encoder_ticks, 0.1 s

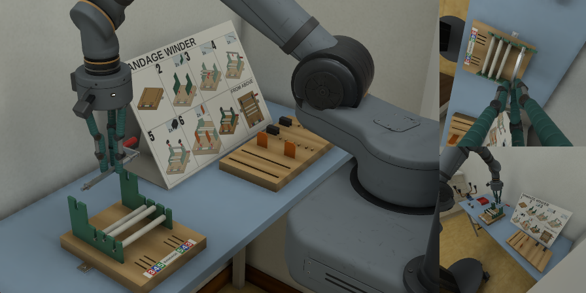R joints 16 -31 44 90 -13 53 25, 612 63 152, -1 1 -100, 42 91 0, 17. Torso joints 769. Base. Camera -183 723 766, 54 -68 -49, -78 -62 0
2231,1700,2554,3074,1895,2652,2330,17,769,0,0,2048

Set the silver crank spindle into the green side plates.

2218,1703,2561,3070,1893,2643,2394,0,769,0,0,2048
